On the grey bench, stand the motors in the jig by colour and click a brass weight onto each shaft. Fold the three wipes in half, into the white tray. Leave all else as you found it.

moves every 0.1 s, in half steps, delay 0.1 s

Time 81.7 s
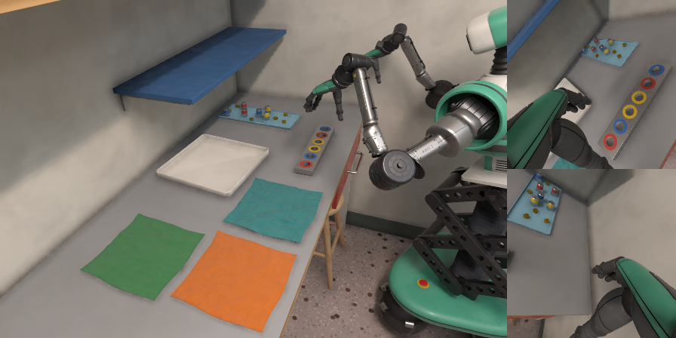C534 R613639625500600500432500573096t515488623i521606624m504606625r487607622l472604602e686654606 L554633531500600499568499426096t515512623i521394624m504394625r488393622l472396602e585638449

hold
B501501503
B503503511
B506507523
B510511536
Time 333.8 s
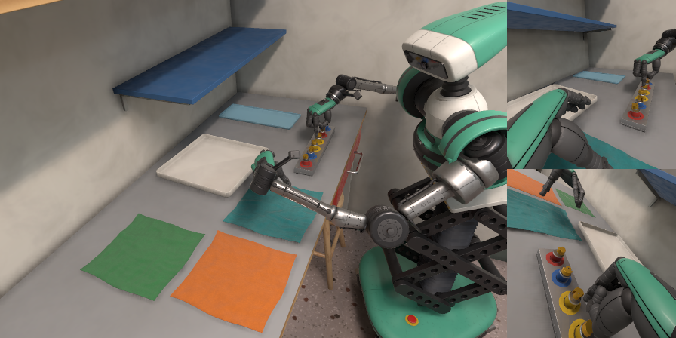C534 R553668563484597483411478460000t521544580i517548625m506544574r490540566l478539559e656653609 L513660487543574552541535416096t515512623i521394624m504394625r488393622l472396602e576659419

R521504543500498500500
R514506533
R507504522
R503502510500500500500
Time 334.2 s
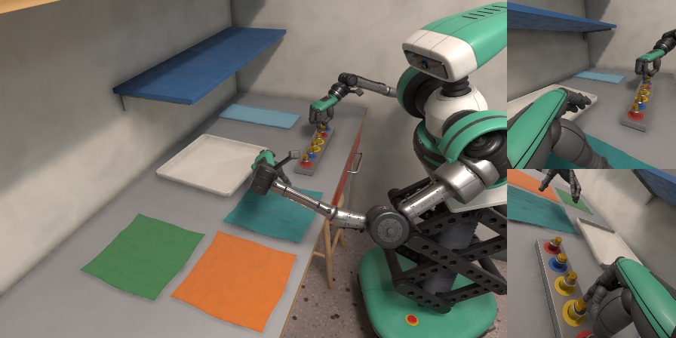C534 R556669570484597482411478460000t521544580i517548625m506544574r490540566l478539559e661656606 L513660487543574552541535416096t515512623i521394624m504394625r488393622l472396602e576659419

hold
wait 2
R502502500
R504504500e506496500
R504506500
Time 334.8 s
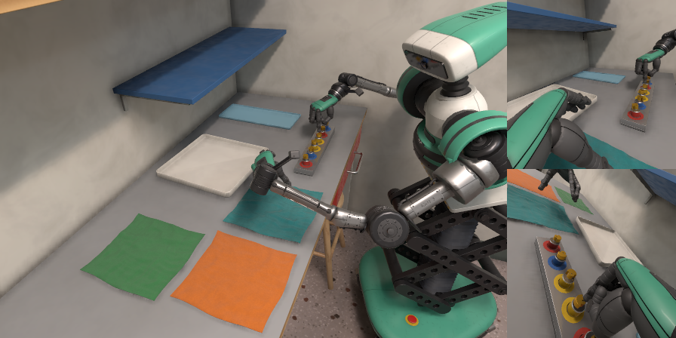C534 R556669571484597482411478460000t521544580i517548625m506544574r490540566l478539559e662656606 L513661487543574552541535416096t515512623i521394624m504394625r488393622l472396602e576659419

R502506498
R500506500
R500508500
R500508500
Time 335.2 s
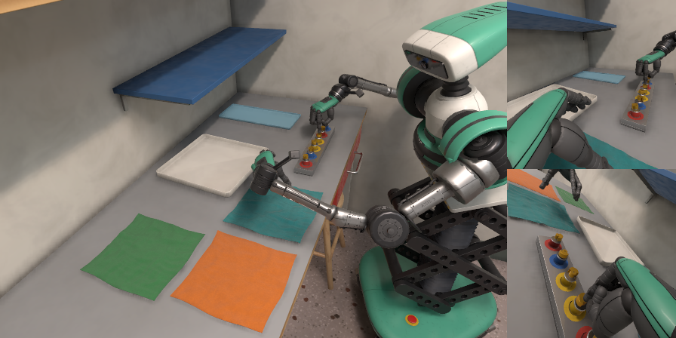C534 R556671571484597482411478460000t521544580i517548625m506544574r490540566l478539559e662656605 L513661487543574552541535416096t515512623i521394624m504394625r488393622l472396602e576659419

R500508500
R500512500
R500514500
hold
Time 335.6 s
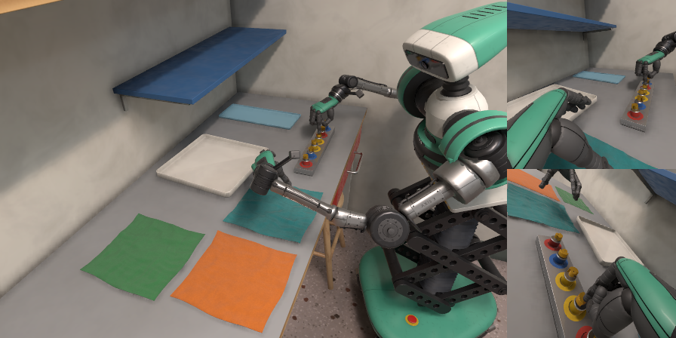C534 R556671571483597482411477460000t521544580i517547624m506544574r490540566l478539559e662656605 L513660487543574552541535416096t515512623i521394624m504394625r488393622l472396602e576659420

R500516500i500501500
hold
hold
hold
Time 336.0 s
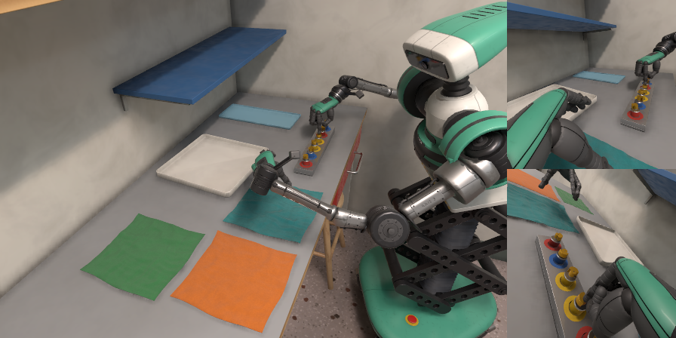C534 R556671571483597482411477460000t521544580i517546624m506544574r490540566l478539559e662657605 L513660487543574552541535416096t515512623i521394624m504394625r488393622l472396602e576659420

R502516500
R502520500
Ri499503501
hold
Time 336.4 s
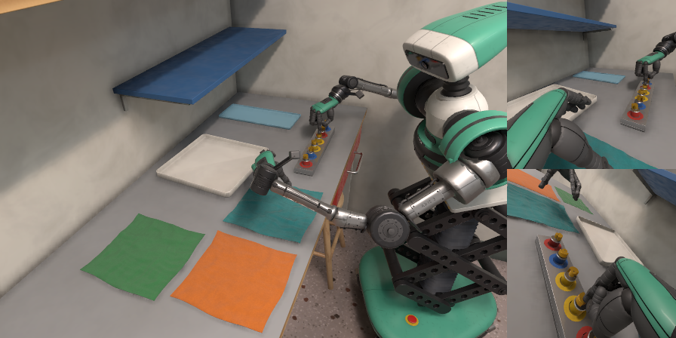C534 R556671571482597482411476460000t521544580i518546624m506544574r490540566l478539559e663657605 L513660487543574552541535416096t515512623i521394624m504394625r488393622l472396602e576659420

hold
Ri499503501
Ri499504501
R500516500
R500512500
R500506500i499503501
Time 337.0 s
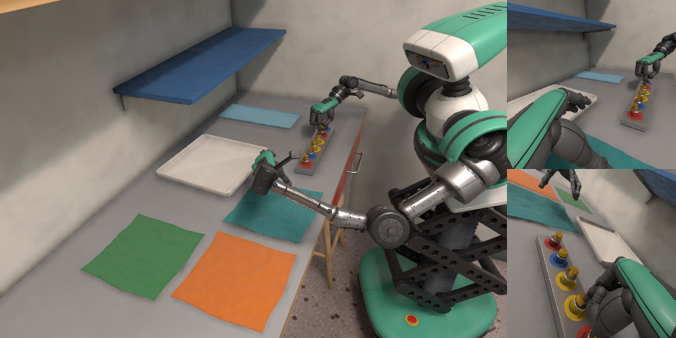C534 R556671571483597482411477460000t521544580i517547624m506544574r490540566l478539559e663657605 L513660487543574552541535416096t515512623i521394624m504394625r488393622l472396602e576659419

R500500500
R500496500i499504501
R500492500
R500490498i500501500
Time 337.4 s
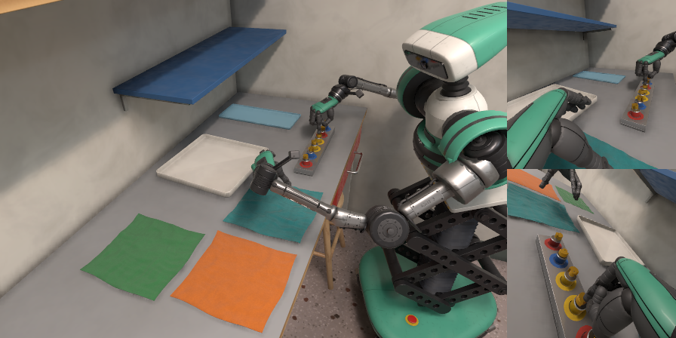C534 R556671571484597482411478460000t521544580i517548625m506544574r490540566l478539559e662656605 L513660487543574552541535416096t515512623i521394624m504394625r488393622l472396602e576659419

R500490498
R500494500i500501501
hold
Ri500501500
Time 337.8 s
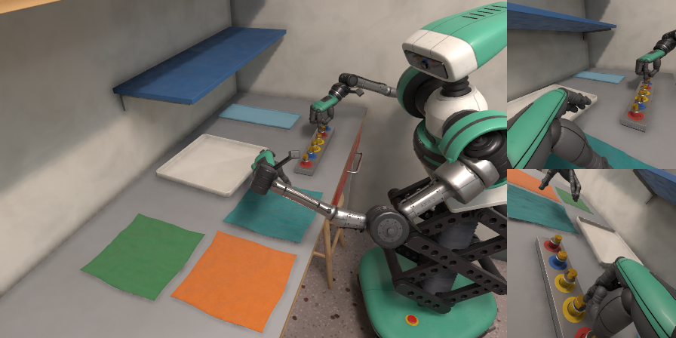C534 R556669571484597482411478460000t521544580i517548624m506544574r490540566l478539559e662656606 L513660487543574552541535416096t515512623i521394624m504394625r488393622l472396602e576659419

hold
Ri500499500
R502498500i500500501
R505496508i500499500
R507494518i500499500
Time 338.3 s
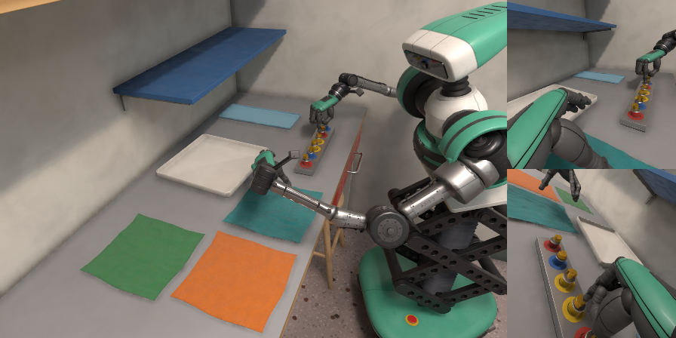C534 R557669571484597482411478460000t521544580i517547624m506544574r490540566l478539559e662656606 L513660487543574552541535416096t515512623i521394624m504394625r488393622l472396602e576659419

R514496533500500502500i500501500
R519496543i500501500
R521498549
R519502547
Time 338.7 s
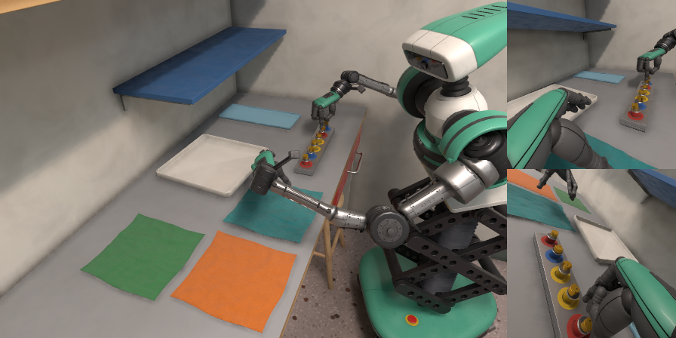C534 R560668579483597482411477460000t521544580i518546624m506544574r490540566l478539559e665659603 L513660487543574552541535416096t515512623i521394624m504394625r488393622l472396602e576659419

R514504535i499502501
R509504521
R505502510
hold
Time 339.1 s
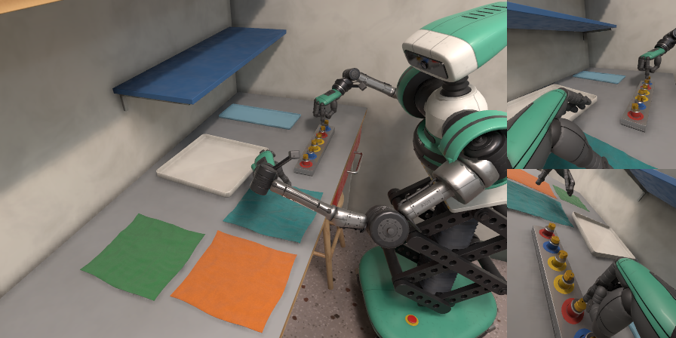C534 R562669584483597482411477460000t521544580i517548624m506544574r490540566l478539559e667660601 L513660487543574552541535416096t515512623i521394624m504394625r488393622l472396602e576659419

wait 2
R500502498
R502504498
R502506498
R502508500
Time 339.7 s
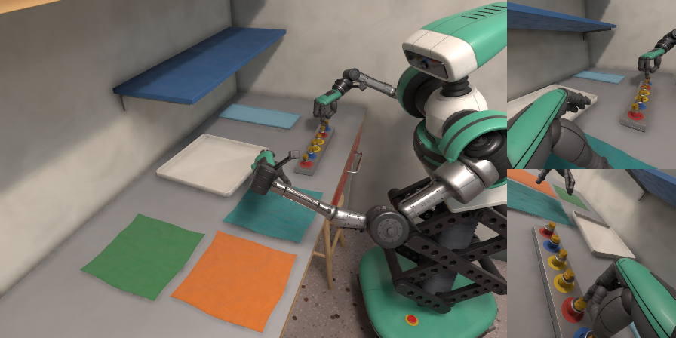C534 R562670584483597482411477460000t521544580i517548624m506544574r490540566l478539559e667660601 L513660487543574552541535416096t515512623i521394624m504394625r488393622l472396602e576659419

R500508500
R500508500
R500508500
R502510500
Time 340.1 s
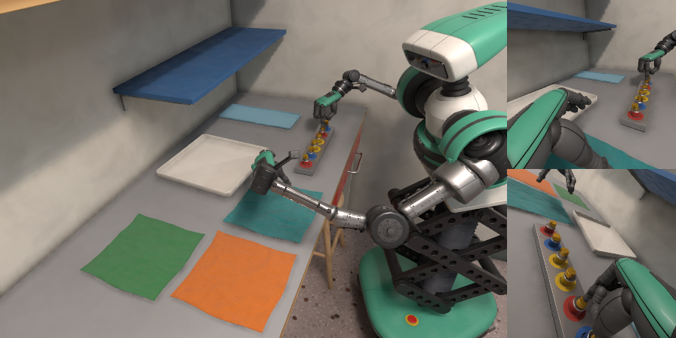C534 R562671584483597483411477460000t521544580i517548624m506544574r490540566l478539559e668660600 L513660487543574552541535416096t515512623i521394624m504394625r488393622l472396602e576659419

R502512500
R500516500
R500518500
hold
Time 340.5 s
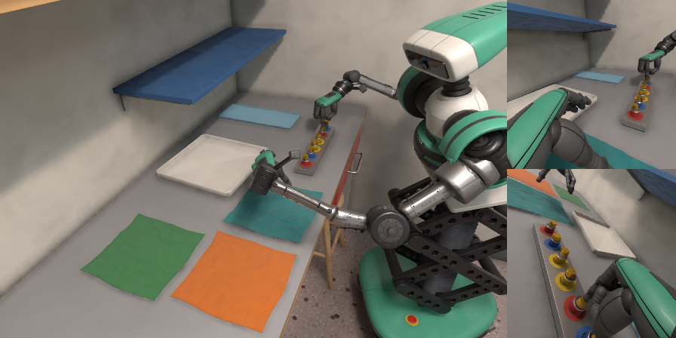C534 R562671584482597483412476460000t521544580i517548624m506544574r490540566l478539559e668661600 L513660487543574552541535416096t515512623i521394624m504394625r488393622l472396602e576659420

hold
R500512500
R500508500
R500502500
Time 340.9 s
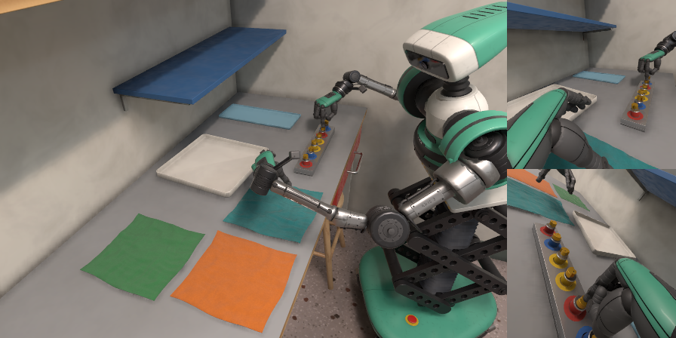C534 R562671584482597482412477460000t521544580i517548624m506544574r490540566l478539559e668661600 L513661487543574552541535416096t515512623i521394624m504394625r488393622l472396602e576659420

R500498500
R500494500e500492506
R500490500
R500490500
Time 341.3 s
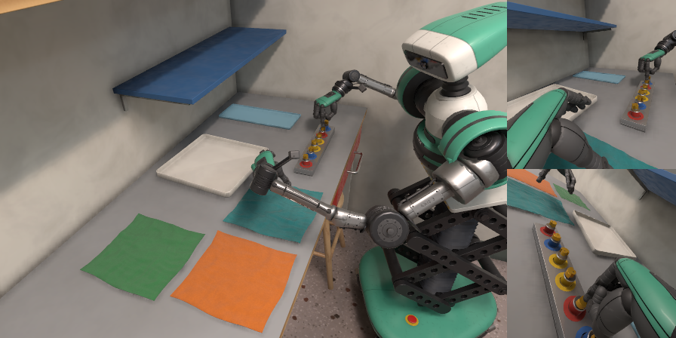C534 R562670584483597482411477460000t521544580i517548624m506544574r490540566l478539559e668660601 L513661487543574552541535416096t515512623i521394624m504394625r488393622l472396602e576659419

R500492500
hold
hold
hold
R505496508
